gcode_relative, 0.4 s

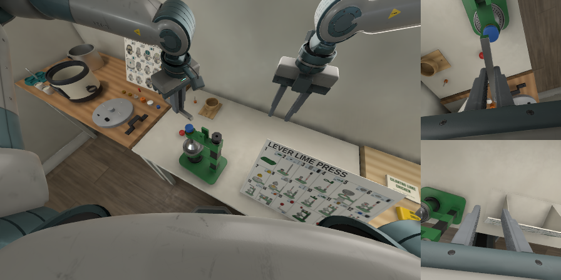R 456 -215 352, 0 0 -100, -37 -93 0, 42. L 490 134 336, 16 19 -97, -77 63 0, 13. Base. Camera 125 2 702, 53 2 -85, 4 -100 0

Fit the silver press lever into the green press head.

T1 G91 G1 X-0.1 Y-0.8 Z-0.1
T2 G91 G1 X-25.1 Y-26.1 Z-11.2 A0.0 B0.3 C4.0 S0.0
